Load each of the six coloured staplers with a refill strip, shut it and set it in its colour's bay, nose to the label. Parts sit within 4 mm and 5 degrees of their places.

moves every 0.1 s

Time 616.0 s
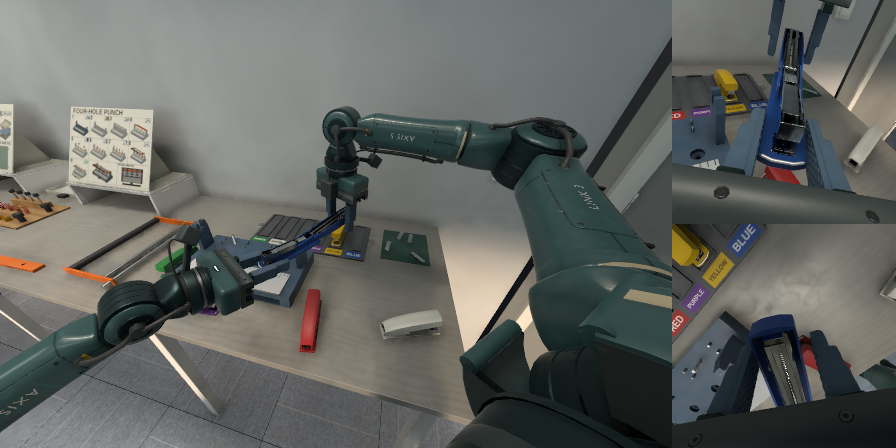C534 R506576361499600499570500428046e576526333 L477574333570520569570501428034e390577240

R499498500500500500481
R499497500
R499498500
R499499500
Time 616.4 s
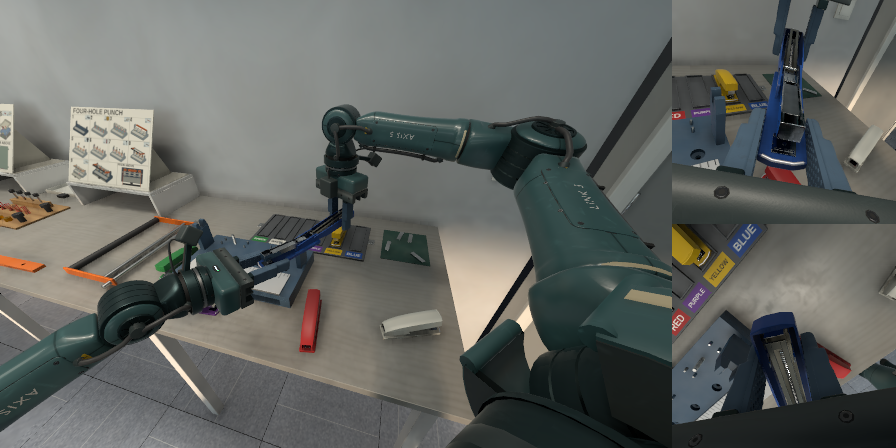C534 R506575361499600499570500428030e576526333 L477574333570520569570501428034e390577240

R499496500
R499491499
R498485498500501500496
R497482497
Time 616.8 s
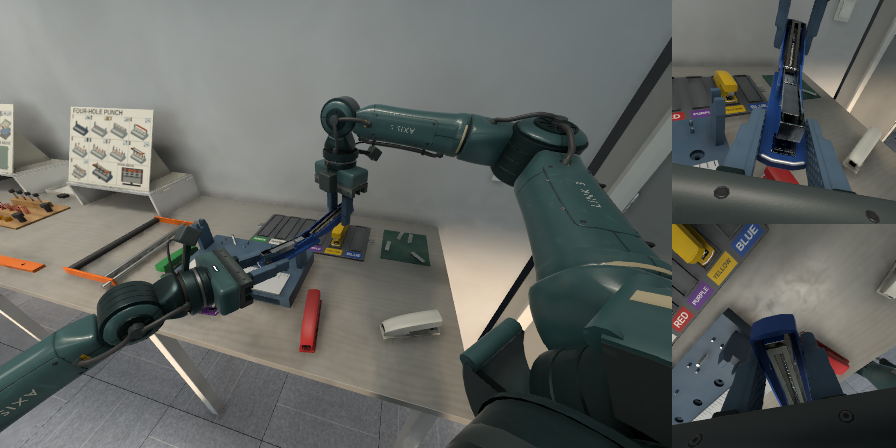C534 R505571361499600500570501428031e575525333 L477574333570519569570500428034e390577240

R494479495
R492477492
R489477489
R487479487
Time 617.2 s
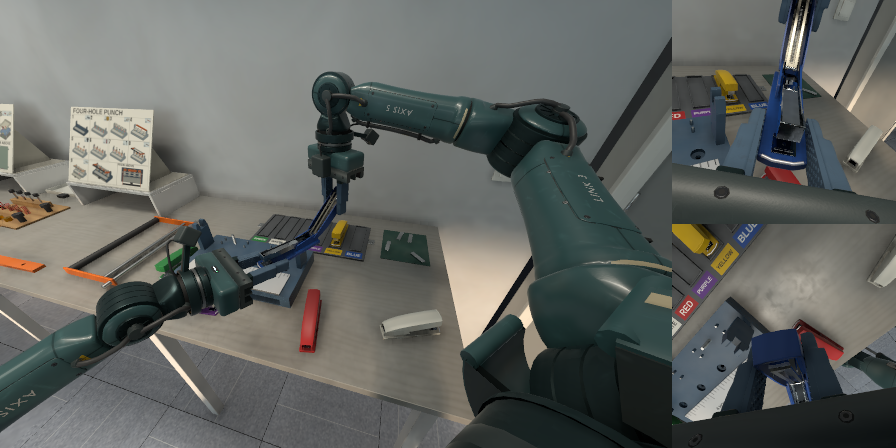C534 R502562358500600500570500428031e573521333 L476574333570520568570500428034e390577239

R485482485
R484486484
R482489483
R480491481499500501506e486490499
